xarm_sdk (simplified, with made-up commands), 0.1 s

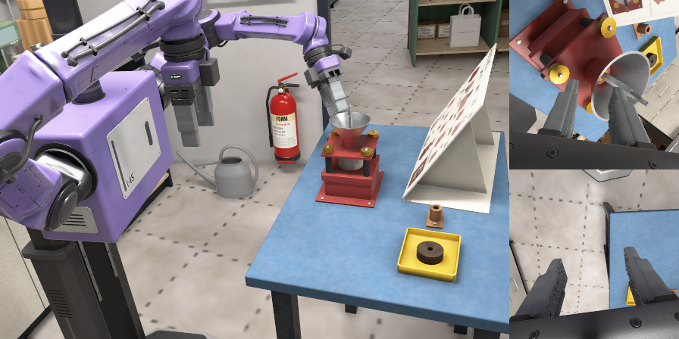R 340 -152 368, 0 0 -100, 0 100 0, 66. L 527 294 202, 35 -42 -84, 49 -68 55, 36. Base. Camera 634 -855 710, -24 83 -50, 97 22 -11
right.set_servo_cartesian([340.5, -152.2, 367.7, -179.9, 0.1, 179.9])
right.set_gripper_position(595)
left.set_servo_cartesian([527.2, 294.5, 201.8, 146.8, -1.7, 37.3])
left.set_gripper_position(326)
base.move(0.0, 0.0, 0.0)

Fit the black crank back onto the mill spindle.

right.set_servo_cartesian([339.9, -152.3, 367.9, -179.9, 0.2, 179.9])
left.set_servo_cartesian([513.9, 322.8, 223.8, 149.3, -1.0, 40.5])
